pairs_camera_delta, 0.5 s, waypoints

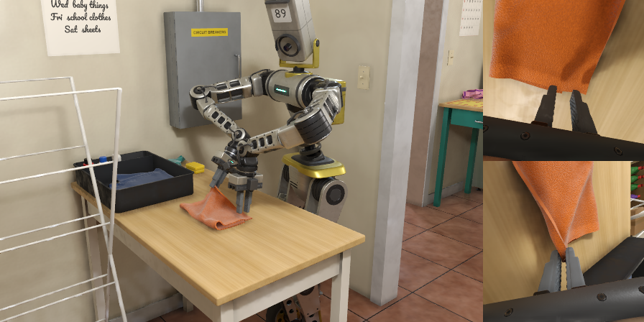R -101 91 1719, -48 87 -14, -63 -45 -63, 9. L 5 161 1540, -9 98 20, 78 -6 63, 21. Base. Camera 631, -1 -96 -28

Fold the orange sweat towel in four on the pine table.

R: grip=-1 | L: position x=+12 y=+4 z=+18 rotation rx=+0.9 ry=+1.3 rz=-0.7 grip=+21
